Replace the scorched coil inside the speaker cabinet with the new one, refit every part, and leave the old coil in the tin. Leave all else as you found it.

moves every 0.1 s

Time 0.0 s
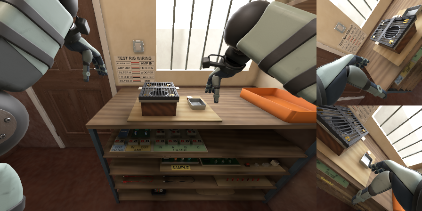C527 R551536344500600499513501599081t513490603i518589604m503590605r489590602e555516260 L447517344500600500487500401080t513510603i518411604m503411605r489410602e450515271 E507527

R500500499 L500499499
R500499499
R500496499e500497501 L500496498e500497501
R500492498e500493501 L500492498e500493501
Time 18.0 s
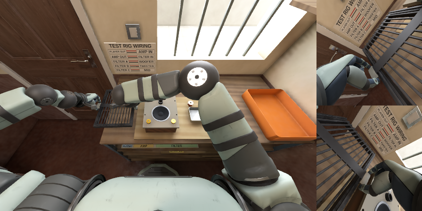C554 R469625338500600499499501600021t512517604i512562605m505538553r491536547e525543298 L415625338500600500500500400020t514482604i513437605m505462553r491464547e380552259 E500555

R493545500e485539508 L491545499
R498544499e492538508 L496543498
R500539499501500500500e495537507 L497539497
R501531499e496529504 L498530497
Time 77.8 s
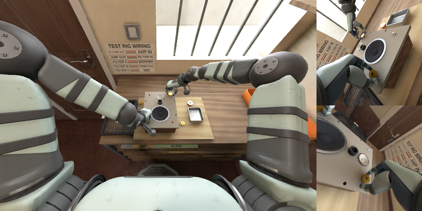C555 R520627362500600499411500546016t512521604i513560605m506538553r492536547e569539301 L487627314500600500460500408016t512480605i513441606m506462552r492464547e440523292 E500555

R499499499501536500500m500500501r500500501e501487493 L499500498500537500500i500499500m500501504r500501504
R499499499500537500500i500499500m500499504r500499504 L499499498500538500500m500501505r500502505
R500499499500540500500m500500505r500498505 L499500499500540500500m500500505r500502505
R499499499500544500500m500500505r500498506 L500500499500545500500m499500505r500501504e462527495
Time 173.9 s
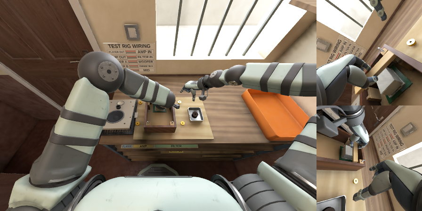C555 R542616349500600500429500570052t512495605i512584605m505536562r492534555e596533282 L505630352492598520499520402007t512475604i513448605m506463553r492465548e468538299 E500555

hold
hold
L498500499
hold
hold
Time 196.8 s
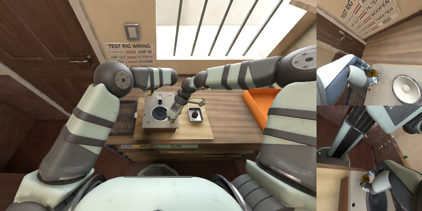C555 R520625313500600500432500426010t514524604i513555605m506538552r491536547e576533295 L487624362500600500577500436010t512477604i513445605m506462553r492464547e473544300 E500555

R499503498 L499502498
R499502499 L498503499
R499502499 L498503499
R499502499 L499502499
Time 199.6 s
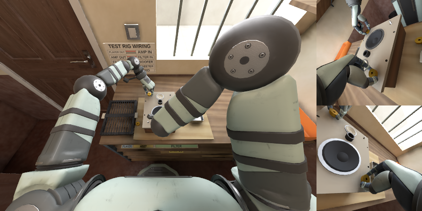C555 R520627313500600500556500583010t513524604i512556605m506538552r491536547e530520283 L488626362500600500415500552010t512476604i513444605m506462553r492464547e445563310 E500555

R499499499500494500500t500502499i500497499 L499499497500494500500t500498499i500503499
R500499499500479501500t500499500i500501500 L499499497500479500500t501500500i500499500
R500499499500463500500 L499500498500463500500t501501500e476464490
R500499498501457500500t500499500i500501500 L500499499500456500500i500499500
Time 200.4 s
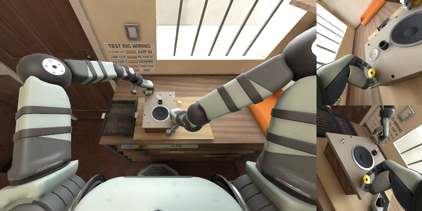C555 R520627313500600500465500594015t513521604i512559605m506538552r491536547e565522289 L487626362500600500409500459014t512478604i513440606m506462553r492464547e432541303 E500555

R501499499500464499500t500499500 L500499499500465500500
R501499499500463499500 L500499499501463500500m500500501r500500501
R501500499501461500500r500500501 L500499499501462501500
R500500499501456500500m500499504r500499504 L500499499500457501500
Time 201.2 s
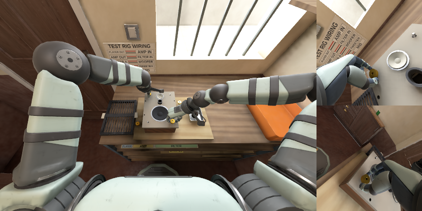C555 R520627313500600500400500491016t513520604i512559605m505537560r492534554e595538287 L487626362500600500514500401015t512479604i513440606m506463556r492465549e449534300 E500555

R499500498500449499500m500499503r500500502 L499500499500449500500m500501504
R498499498500448500500m500500502 L499500499500448500500r500501503
R498499498500453500500 L499500499500452500500
R498499498500470500500 L500500497500469500500
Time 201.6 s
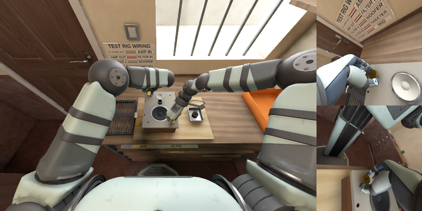C555 R520627313500600500430500429016t513520604i512559605m505537562r492534555e578535295 L487626362500600500575500433016t512481604i512440606m506464559r492466553e470543301 E500555

Lt501500501
hold
Lt501500500m500500501
Lm500500502r500500501
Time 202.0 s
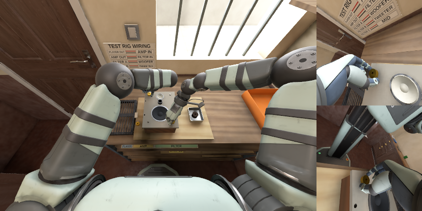C555 R520627313499600500432500426016t513519604i512559605m505537562r492534555e576534296 L487626362500600500577500436015t513480605i513440606m506464559r492466553e473546301 E500555

Lr500500502
R500500499 L499500500m500500502r500500502
R500500499 L500500500
L500499499r500500501
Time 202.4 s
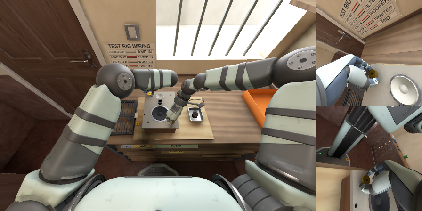C555 R520627313499600500432499426016t513520604i512559605m505537562r492534555e576534296 L487626363500600500577500436015t513480604i513440606m506464561r492466555e473546301 E500555

Lm500499501
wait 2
R499499499500501500500t500503500i500496500 L499499498500501500500t500497500i500505500
R500499499500503500500t500504500i501495500 L499499498500503500500t500496500i500506500
R500499499500504500500i501495500e505504501 L499499498500504500500t500496500i501507499
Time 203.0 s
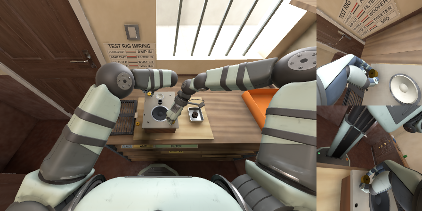C555 R520627313499600500431499428013t513521604i513557606m505537562r492534555e576534295 L487626362500600500576500435013t513479604i512443606m506463562r492466555e473545301 E500555

R499499499500504499500t500499500i500499500e505504501 L499500499500504500500t500499500i501503499
R499500499500505500500t500503499i500494498 L499500499500506500500t500494499i501508498m500500499r500500499
R499500499500509500500t501508498i501490497m500500497r500500498 L499500499500509500500t501489497i502513496m500500497r500500497
R500499499500519500500t501510498i502489497 L499499499500519500500t501485496i502515496e479490502
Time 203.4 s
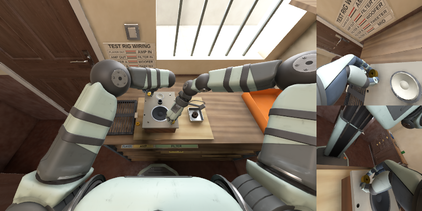C555 R520627313500600500425499434011t513522604i513556605m505537561r492534555e580536295 L487627362500600500569500428011t513478605i513445605m506463561r492466554e471543301 E500555

R500499500500530500500t501510498i502489497r500500498 L499499499500530500500m500500497
R500499500500541500500i501488497m500500497r500500498 L499499499500540499500m500500497r500500498
R500499500500548500500t502511497i501486496r500500498 L499500499500547499500r500500498
R500499500500551500500m500500497r500500498 L499500499500550499500i502514495m500500497r500500498
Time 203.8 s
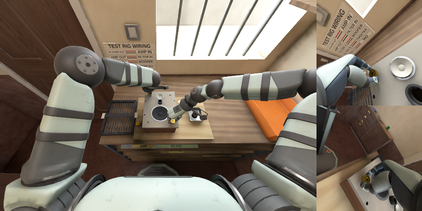C555 R520627313500600500401500483010t513524604i513556605m505537557r492534552e593538289 L487626363500600500521500402010t514477604i513445606m506463557r492466551e455535301 E500555

R500499501500552500500m500500497r500500498 L499500499500551500500
R500499501500551500500r500500498 L499500499499551500500t499486496m500500498r500500498
R501499500500550500500t500510497m500500498r500500498e491490501 L498500499499550500500m500500498
R500499499500545500500 L498500499500545499500
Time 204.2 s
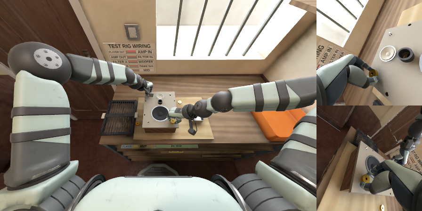C555 R520627313500600500417500556010t513524604i513556605m505537554r492534550e596536285 L488626362500600500449500414010t514477604i512445605m506463555r492466549e437534300 E500555

R500499499500540500500m500501498r500501498 L498500499500541499500i503515495m500499498r500499498
R500499499500538500500t501509497i502487496 L499500499499539500500
R499498499500537500500t500505499i501492498 L499500498499537500500
R499499499500536500500t500503499i501494498r500501499 L499500498499535500500
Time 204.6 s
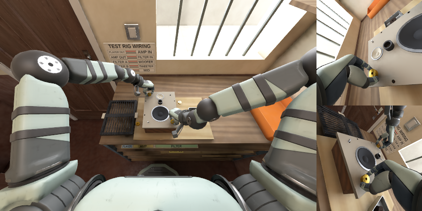C555 R520627313500600500459500591011t513523604i513555605m505538553r492535548e574525289 L488626362500600500411500455010t514477604i513445605m506462553r492465547e433540302 E500555

R499499498500537500500t500504499i500495499m500500501r500501500 L499500498500536500500t499487496r500499499
R499499498499540501500 L499499498500539500500
R500499498499543501500t501506499m500500502r500500501e438497489 L499499498500542500500
R500500498500547500500 L500499498500546500500
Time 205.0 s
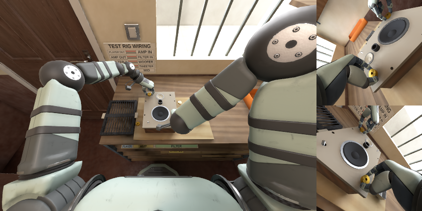C555 R521627314500600500515500599012t512522604i513555605m505538554r492536548e542518286 L488626362501600501401501511010t513476604i513444605m506462553r492464546e438549307 E500555

R500500498500546500500 L500499498499546501500
R500499499500530500500 L500499498499530501500
R500499498500512501500t502505499i501493498
R500500498 L500499497500501500500
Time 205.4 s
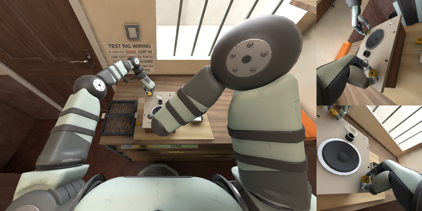C555 R521627314500600500557500582012t512522604i513555605m505538554r492536548e531520284 L488626362500600500415500552010t513476604i514444605m506462553r492464546e445563310 E500555

hold
R500499498500499500500t501504499i500495499 Lt501491498i501512497
R500499498500498500500t500501500i500499500 L499499498500498500500t500497499i500504499
R500500499500494500500t500499500i500501500 L500499498500494500500t501500500i500499500
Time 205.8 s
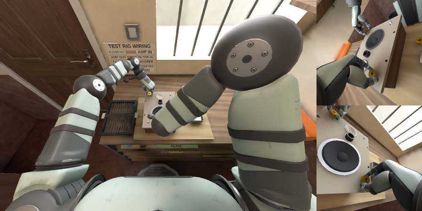C555 R521627314500600500556500583012t512522604i512556605m505538555r492536548e531520284 L488626362500600500414500551011t512477604i513444606m506462553r492464546e445562310 E500555

R500500499500479500500 L500499499500479501500t500501500
R500499498500463500500t500499500i500501500 L500499499500463501500
R501498498501456500500t500499500i500501500e547498511 L500499499501456500500t500501500i501500500e473463487
R501499499501457500500 L500499498501457500500t500502500i500499500
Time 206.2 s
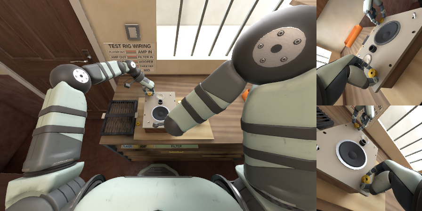C555 R521627314500600500514500599014t512521604i513558605m505538555r492536548e543518286 L488626362500600500400500508013t512478604i513442606m506462553r492464546e438549307 E500555

R501500500501460500500 L500500499501460501500
R502500500501463500500 L500500500500462500500
R502500499500464500500i500501500m500499501r500499501 L501499500500464500500i500501499
R501499499500463499500e579533497 L501499499501464500500
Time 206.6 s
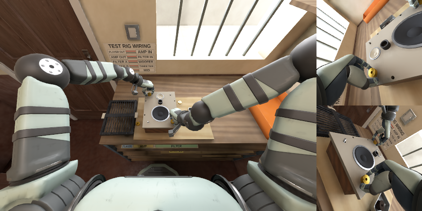C555 R520627313500600499459500591015t512520604i513558605m505538555r492535548e574525289 L488626362500600499412500453015t512479604i513440606m506462553r492464546e432540302 E500555

R501499499501463499500m500499503r500499503 L500499499501464501500
R501499499501461500500m500500504r500499503 L500499499501462500500
R500500499501456500500t501499500m500500505r500499504 L500499499500457500500
R500500499501452500500m500500502r500500504 L500499500500453500500m500501504r500501504
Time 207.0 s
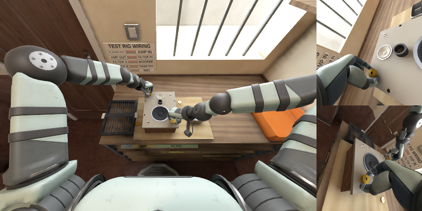C555 R520627313500600500416500554015t512520604i513559605m505537559r492534552e596537285 L487626362500600500452500413015t512479604i513441605m506462553r492464546e436535300 E500555

R500500499501449500500m500500502r500500503 L500499500501450501500t500501500m500501505
R500500499501449500500m500500502 L500499500501449501500m500501506r500502505
R499500498501448499500 L499499499500449500500m499500505r500501505
R498500498500449499500e467497521 L499499499500449500500i499500500
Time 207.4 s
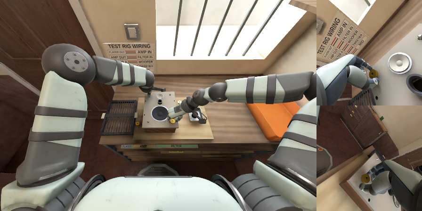C555 R520627313500600501402500481016t513520604i513560605m505536561r492534555e592538289 L487626363500600500523500403015t512480604i513441605m506463559r492466552e454536301 E500555

R498500498500449499500 L499499499500449500500m500500502
R498499498500452500500 L499500498501451500500
R499499498500469500500 L500500497501469500500m500500501
L500499497500488500500
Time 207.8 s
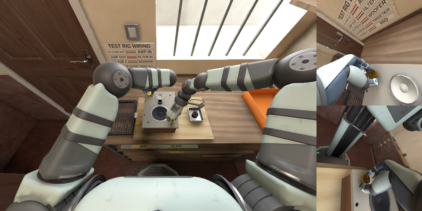C555 R520627313500600500431500427016t513520604i513560605m505536562r492534555e576535295 L487626362500600500576500435016t512481604i513441605m505463561r492466554e472546301 E500555

R499499497 Lr500500501
Lm500500501
R499499499500500500500
hold
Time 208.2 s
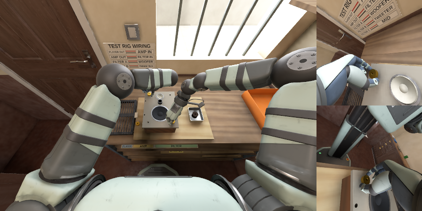C555 R520627313500600500433500426016t513520604i513560605m505536562r492534555e576535296 L487626362500600500577500437016t512481604i513441605m505464562r492466555e473547301 E500555

R499500499500501500500t500503500i500496500 L499501499500501500500t500497500i500502500
R500500498500502500500t500504500i500494500 L499500498500503500500t500496500i500504500
R500499498500503500500 L499500498500504500500t500496500
R499499499500504500500t500499500i500498499 L499499499500504500500t500496500i500504500
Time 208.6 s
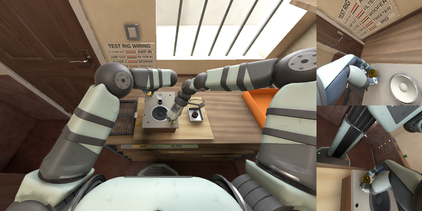C555 R520627313500600500431500428012t513522604i512557606m505536562r492534555e577535296 L487626362500600500575500434012t512478604i513443605m505464562r492466555e472546301 E500555

R499499499500505500500t501504499i501493498 L499499499500504500500t500499500i500501500
R500499499500507500500t501510498i502488497m500500498r500500498 L498499499500507500500t501493498i501507498m500500499r500500499
R500499500500514500500t501514497i502486496m500500497 L498500499500514500500t501488497i502512497m500500497r500500497
R499499500500525500500i502486496r500500498 L498500499500524500500t501486496i502512496e474488503
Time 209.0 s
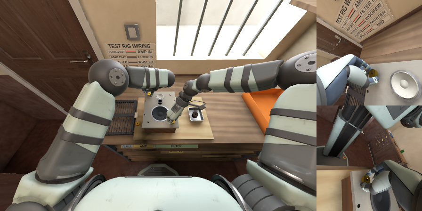C555 R520627313500600500422499437010t513523604i513555605m506537560r492534554e581536294 L487626362500600500567500425010t513477604i513445605m505464561r492466554e469543301 E500555

R499499500500536500500i502485495m500500497r500500498 L499499499500535500500t500486496i502512497m500500497
R500499500500544500500r500500498 L499499500500544499500m500500497r500500498
R500499501500549500500m500500497r500500498e533509482 L498499500500549499500t500486496r500500498
R500499501500552500500r500500498 L498500499500551499500m500500497r500500498
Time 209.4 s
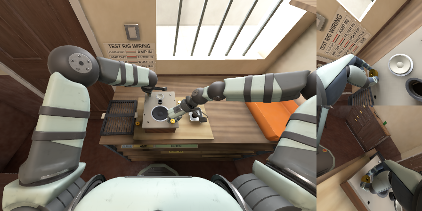C555 R520627313500600500400500492010t512524604i513556605m506537557r492534551e595539288 L488626363500600500512500401010t513477604i513445605m505463557r492466551e451535301 E500555

R500499501500552500500 L499500499499551500500
R501499501500552500500m500500498r500500498 L499500500499551500500i502513496m500500498r500500498
R501499501500549500500 L498500500500549499500
R501499501500544500500 L498500499500544499500m500499498r500499498
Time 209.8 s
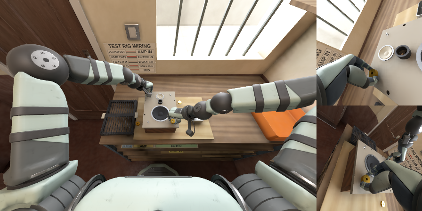C555 R520627313500600500421500561010t513524604i513556605m506537555r492534549e595536286 L488626362500600500443500418009t513476604i513445605m505463555r492466549e435536301 E500555

R501499501500540500500m500501498r500501499 L499500499499540500500
R501499500500537500500 L499500499499537500500
R501499500500536499500e427471507 L499500499499536500500
R500499499500536499500t500513496r500501499 L499500499500536500500r500499499
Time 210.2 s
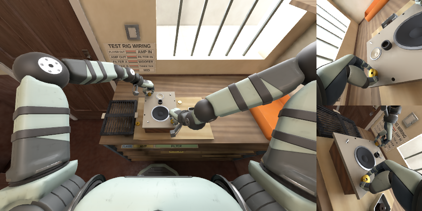C555 R520627313499600499466501594010t514523604i513555605m506538553r492535548e570524290 L488626362500600500408500461010t514476604i513444605m505462553r492465548e432541303 E500555

R500499499500538499500 L500500499500538500500
R501499499500541500500 L500500499499541500500
R501499499500545500500 L500499498499544500500
R501499499500548500500 L500499498500547500500
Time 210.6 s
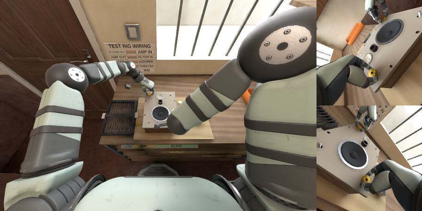C555 R521627314500600499524501597010t513523604i513555605m506538553r492536547e540519286 L488626362501600500402501520009t513475604i513444605m505462553r492464547e439552308 E500555

R501499498500539500500 L500499498500538500500
R501499498500520500500 L500499498500519501500t500489497
R501499498500506500500 L500499497500505501500
hold
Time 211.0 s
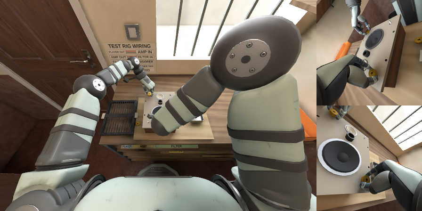C555 R520627314500600500557500582010t513523604i513555605m506538553r492536547e531520284 L488626362500600500415500553009t513475604i513444605m505462553r492464547e445562310 E500555

hold
R501499498500498500500t501507498i501493498e505502504 L500499498500498500500t501494499i501508498
R501499498500494500500t500499500i500499500 L500499498500494500500t501500500i500501500
R501499498500478500500i500501500 L500499499500478501500t501501500i500499500
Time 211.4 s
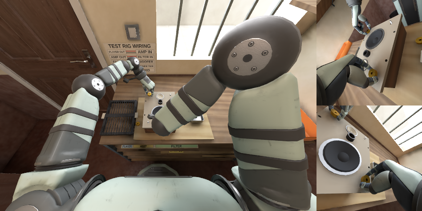C555 R521627314500600500554500584012t513522604i513555605m506538553r492536547e533520284 L488626362501600500413500549011t512476604i513443605m505462553r492464547e445561310 E500555

R501499498501462500500 L500500499500462501500
R501499498501456500500t499500500i500501500 L500499498500456500500t500501500i500499500e472465487
R501499499501457500500t499499500i500501500 L500499498500457500500t500501500
R500500500500460500500t500498500i500501500 L500499499501459501500t500501500
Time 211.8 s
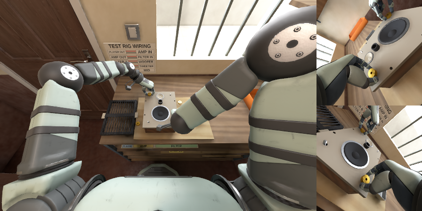C555 R521627314500600500498500600014t513521605i513558605m506538553r492536547e550519288 L488626362500600500400500493013t513477604i513440606m505462553r492464547e434547306 E500555

R501500500500463500500e584521510 L501500500501462501500t500501500
R502499499501464500500 L501499500501465500500
R502499499501464500500m500499503r500499502 L501499499500464500500i500501499
R501499499501463500500m500500505r500499504 L500498499501463500500t500502500m500500502r500501502
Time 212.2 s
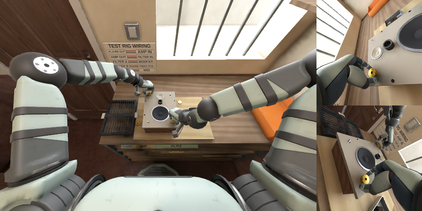C555 R520627313500600500447500585016t513520604i513558605m506537553r492535548e582528288 L487626362500600500419500442013t513478604i513441605m505462553r492464547e431539301 E500555

R500499499501461500500m500500505r500498505 L500499499501462500500m500501504r500501504
R500500499501456499500i500501500m500500505r500499505 L500499499500458500500m500501504r500501504e518493501
R500500499501451499500m500499504r500500504 L500499499500452500500t500501500m500501504r500501504
R500500499501449500500 L500499500501450501500m500500504r500501504
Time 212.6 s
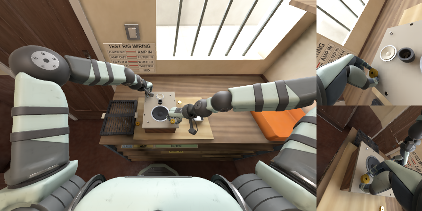C555 R520627314500600500407500537016t513520604i513559605m506537560r492534554e597538285 L487627362500600499468500405014t512480604i513441605m505464558r492466551e438536301 E500555

R500500499500449500500m500500502e490505511 L500499500501450501500m500500504
R499499498500449499500r500500501 L500499499500449500500r500500502
R498499498500449499500 L499499499500448500500m500500502
R498499498501449500500 L498500499500449500500r500500501
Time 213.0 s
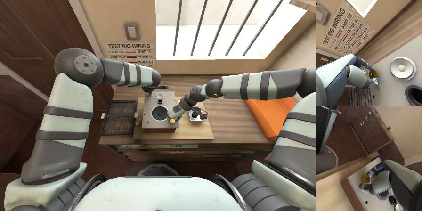C555 R520627313500600500407500464016t513520604i513560605m506537562r492534555e589537291 L487626363500600500541500409015t512480604i513441605m505464561r492466555e458539302 E500555

R499500497500452500500 L499500498500452500500
R499500497500469500500 L500500497500469500500
R499499498 L500499497501488500500
hold
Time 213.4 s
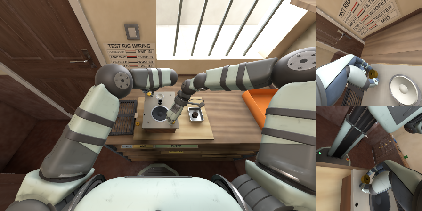C555 R520627313500600500433500426016t513520604i513560605m506537562r492534555e576534295 L487626362501600500577500437015t512480604i513441605m505464562r492466555e472547301 E500555

hold
R499500499500500500500
hold
R499500499500501500500t500503500i500496500 Lt500497500i499501500
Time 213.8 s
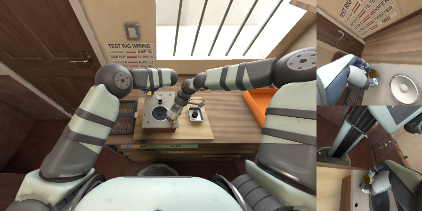C555 R520627313499600500433500426016t513520604i513560605m506537562r492534555e576535296 L487626362500600501577500436015t512480604i513441605m505464562r492466555e472547302 E500555

R499499499500502500500t500505500i500495500 L500500499500502500500t500496500i499503500
R499499498500503500500i500495500 L500499498500504500500t500496500
R499499499500504499500t500504500i500499500 L499499498500504500500t500502500i500504500
R499499499500505499500t500503499i501495499 L498500499500505500500t501498500i501501500
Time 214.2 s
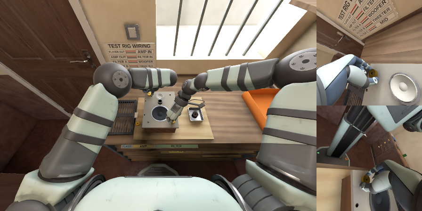C555 R520627313500600500430500429012t513523605i513557606m506537562r492534555e577535295 L488626362500600500574500433012t512478604i512442605m506464562r492466555e471546302 E500555

R499500499500507500500t500508498i501490497m500500499r500500498 L499500499500507500500t501493498i501506498m500500499r500500499
R499500499500514500500t501513496i502485495m500500497 L499499499500514500500t501487497i502511497m500500497r500500497
R500499499500525500500t501514496i502485495r500500497e527509493 L499499499500524500500t501486496i502512497
R500499499500536500500t502514496m500500497 L498499499500535500500m500500497
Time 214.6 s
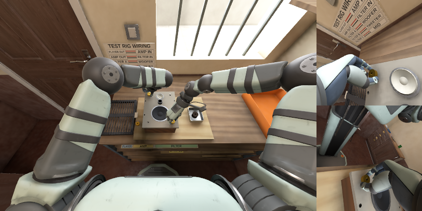C555 R520627313500600500416500446010t512524604i513555605m506537559r492534553e584537293 L488627362500600500558500419010t513477604i513445605m506464560r492466553e465542302 E500555

R500499500500544500500m500500497r500500498 L499499499500544500500m500500497r500500498
R500499500500549500500r500500498 L499499500499549499500i501511497r500500498
R500499500500552500500m500500497r500500498 L498500500499551499500m500500497r500500498
R500499501500552500500 L498500499500551499500t500488497i501510497r500500498
